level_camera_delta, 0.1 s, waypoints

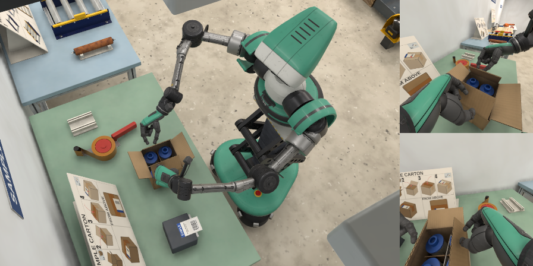R -146 1409 799, 5 76 -65, -100 0 -8, 6, tips 13 30 125, 15 60 126, 6 43 74, -10 40 66, -21 39 60. L -63 1407 672, 15 81 57, 96 2 -28, 22, tips 15 -20 124, 15 -71 125, 6 -44 74, -10 -40 66, -21 -39 60. Base. Camera 1577, 4 86 51, 100 -5 0

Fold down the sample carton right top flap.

R519511486502500499503t505499501i500500500m500500500r500500499l500500499 L483512514503500500501t500500500i500498500m500500499r500500500l500499499 B500500500
